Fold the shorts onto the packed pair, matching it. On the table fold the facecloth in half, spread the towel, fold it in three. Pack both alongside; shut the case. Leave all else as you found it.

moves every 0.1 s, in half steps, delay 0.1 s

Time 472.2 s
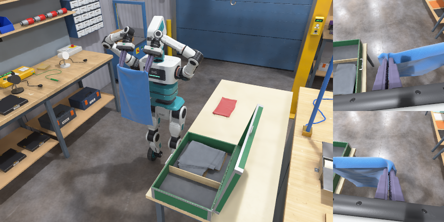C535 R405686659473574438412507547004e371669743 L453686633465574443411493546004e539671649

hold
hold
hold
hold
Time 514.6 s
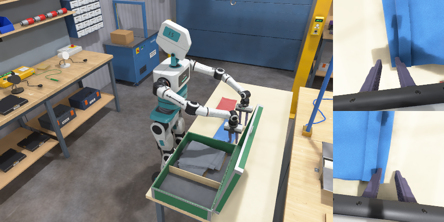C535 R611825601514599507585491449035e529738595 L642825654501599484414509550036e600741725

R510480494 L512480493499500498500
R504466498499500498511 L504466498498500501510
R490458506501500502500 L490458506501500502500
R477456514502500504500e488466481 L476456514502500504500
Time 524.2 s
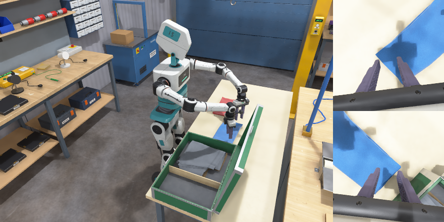C535 R602813606508600504504504400046e524728589 L633812657499600491410496456046e603732731

R507508497503534501500e509498507 L506508493501466502500
R507508497501534502500 L507508495501466502500
R507506497501534502500 L507508495501466502500
R507506495503534503500 L507506495501468502500
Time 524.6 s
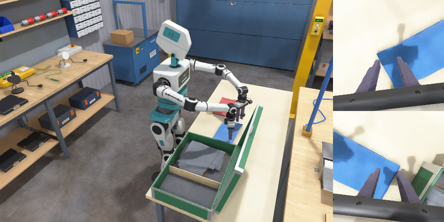C535 R604814605508600504478505403046e526728591 L634814656500600492425494434046e602734728

R507508495503534503500 L507508495501468502500
R507508497503534501500 L506508493502466504500
R507508497501530502500 L506508493501468502500
R504504498500518500500 L503504497500480500500
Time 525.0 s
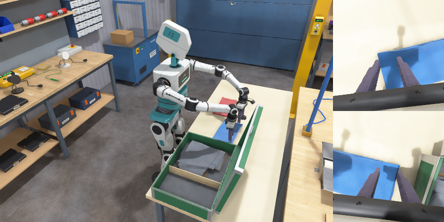C535 R605816604508600504454507412046e528729592 L635815654500600493444494417046e601735725

R501502502500506500500 L500502500500494500500
hold
R500500500
R502502499 L500502500
R502510499 L502512499
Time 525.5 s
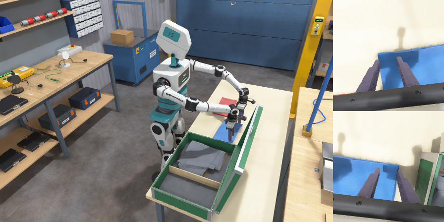C535 R606816604507600504449507414046e528730593 L635816654500600493449494414046e600735724

R502520499 L502524499
R502528499 L501528497499500503500
R502530499501500502500 L502528499
R502534499 L502536499
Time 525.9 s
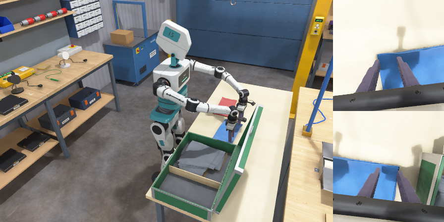C535 R606820604507600504449507414046e529732594 L636820654499600492449493414046e599737723

R502538499 L502540499
R502526499 L501526497
L502508499
hold
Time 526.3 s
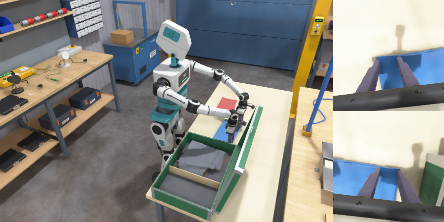C535 R606827604506600504449507414046e531736596 L636827654499600492449493414046e598742721

R500500500
hold
R500504500 L500504500
R500508500 L500506500
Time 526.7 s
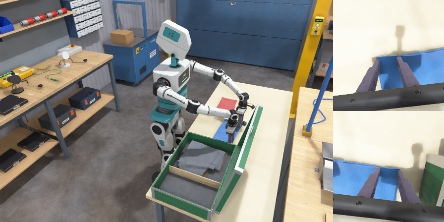C535 R606827604507600504449507414046e531736596 L636827654499600492449493414046e598742721

R501510502 L499508498
R501510502 L499508498
R500510500 L500508500
R500510500 L500508500
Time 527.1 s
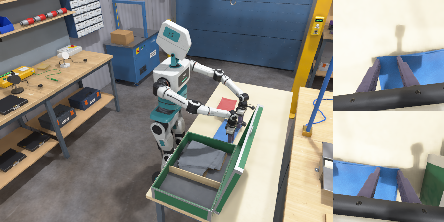C535 R607829604507600504449507414046e531737597 L636829654499600492449493414046e597742720

R501512502 L500508500
R501512502
hold
R500512500 L502508499
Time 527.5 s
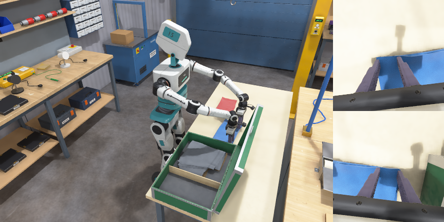C535 R607830604507600504449507414046e531738597 L636829654499600492449493414046e597743720

hold
L500508500
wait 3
R501510502502498499492 L499508498500500500492
R502510504 L498508496
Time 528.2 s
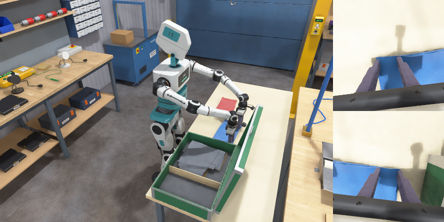C535 R607830604507600504449507414046e532738598 L636829654499600492449493414046e597743719

R502512506500500500490 L498508494500500500490
R503512507 L497508493
R504510509 L497508493498500501490
R502510506502500499490 L497508493498500501490
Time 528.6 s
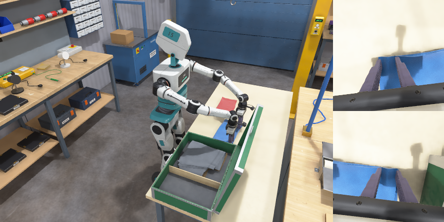C535 R607830605507600503449506414037e532738598 L636830653500600493449493414036e596743719

R503510507 L497508493
R502512506501500502497 L496508495501500502497
R503512507501500502490 L495510493501500502490
R503510507 L497510493
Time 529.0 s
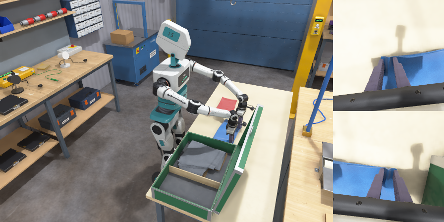C535 R608830605507600504449506414024e533739599 L635830652500600492449493414024e596743718

R502510506502500499496 L498508494500500500496
R503512507 L495510493
R503512507500500500493 L495510493500500500494
R503512507 L495508493
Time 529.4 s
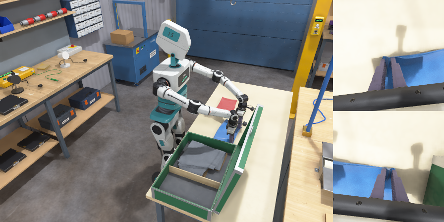C535 R608830606507600504449507414015e533739599 L635830651500600493449493414015e595743717

R500512506500500500495 L495508493498500501494
R501512508502500499495 L495510493498500501494
R503512507 L497510493
R503512507 L494510492
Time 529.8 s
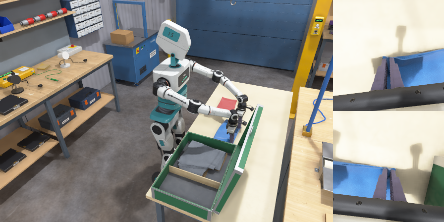C535 R609830607507600503450507414009e533739600 L634830650500600492449493414008e595743717

R503512507 L494508492
L496510495
hold
R500512504
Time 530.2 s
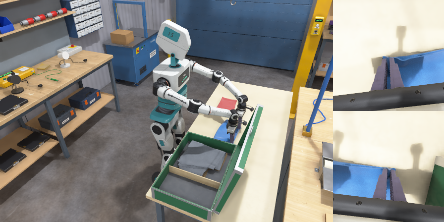C535 R609830608507600504450507414009e534739600 L634830649500600492449493414008e595743716

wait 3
R498500505 L497498497
R496488506500500500500 L495486498497500499500
R495478504499502498500 L496476500
R494472502498502496500 L495470504497500497500
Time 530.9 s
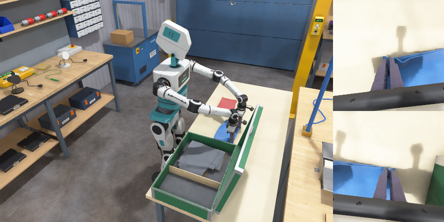C535 R609828608507600504450507414008e533737599 L633828649500600492449493414008e596742718

R493470503498500494500 L493470503496500495500
R489472505498500494500 L492472506496500495500
R488472507498502494500 L488474507496500495500
R488474507496502495500 L488472507498498494500
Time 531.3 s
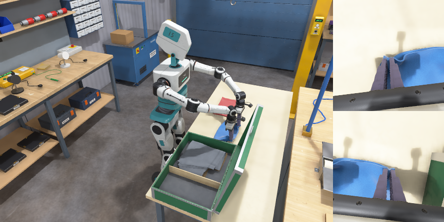C535 R607822609511599502449507414008e529732594 L632822650504599489449492414008e600738725

R490474506496500495500 L488474507498498494500
R490474506498500494500 L488474507496500495500
R488472507498502494500 L489474509496500495500
R488472507495502493500 L490472508498500494500
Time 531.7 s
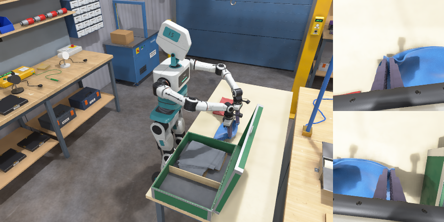C535 R605816611515599499449507414008e526728590 L629816652508599486449492414008e603733732

R488472507495500493500 L488472507498500494500
R489476505498500494500 L489474505496500495500
R493486503499500498500 L493484505
L498496501499500498500
